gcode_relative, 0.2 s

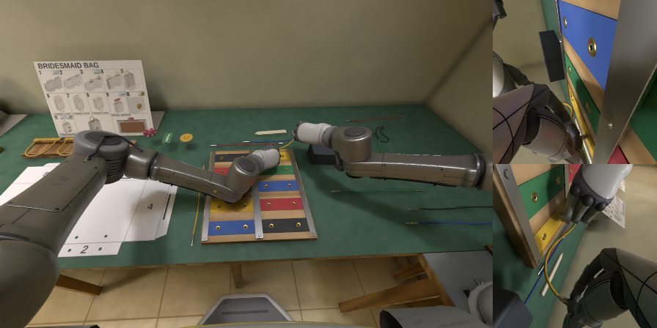R 683 -243 103, 85 -21 -48, 23 97 -1, 0, tips 18 42 122, 20 58 122, 7 49 68, -11 46 60. L 637 -87 39, 87 13 -48, -14 99 0, 0, tips 18 -43 123, 19 -57 124, 7 -49 68, -11 -46 60. Base. Head -2 49. Camera 131 -4 558, 66 -3 -75, -4 -100 0

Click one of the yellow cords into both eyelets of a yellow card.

T2 G91 G1 X1.0 Y0.5 Z0.9 A0.0 B0.0 C0.0 S0.5
T2 M100 (thumb) -2.0 14.5 10.5
T2 M100 (index) -3.7 -12.6 11.5
